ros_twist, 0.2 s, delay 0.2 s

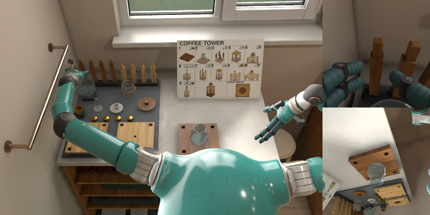R 328 -171 1037, 14 53 -84, -97 24 -1, 126, tips 0 -75 146, 12 74 147, -12 74 147. L 676 673 954, 89 13 -43, 15 -99 1, 32, tips 0 25 145, 12 -24 147, -12 -24 147. Base. Camera -471 96 1971, 67 10 -74, 11 -99 -4

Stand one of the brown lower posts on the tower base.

right_twist: {linear: {x: 0.000, y: 0.000, z: 0.000}, angular: {x: 0.00, y: 0.00, z: 0.00}}
right_gripper: {position: 0.126}
right_thumb: {thumb_x: 0.000, thumb_y: 0.000, thumb_z: 0.000}
right_index: {index_x: 0.000, index_y: 0.000, index_z: 0.000}
right_middle: {middle_x: 0.000, middle_y: 0.000, middle_z: 0.000}
left_twist: {linear: {x: 0.078, y: 0.011, z: -0.037}, angular: {x: 0.00, y: 0.00, z: -0.02}}
left_gripper: {position: 0.032}
left_thumb: {thumb_x: 0.000, thumb_y: 0.000, thumb_z: 0.000}
left_index: {index_x: 0.000, index_y: 0.000, index_z: 0.000}
left_middle: {middle_x: 0.000, middle_y: 0.000, middle_z: 0.000}
cmd_vel: {linear: {x: 0.000, y: 0.000}, angular: {z: 0.00}}
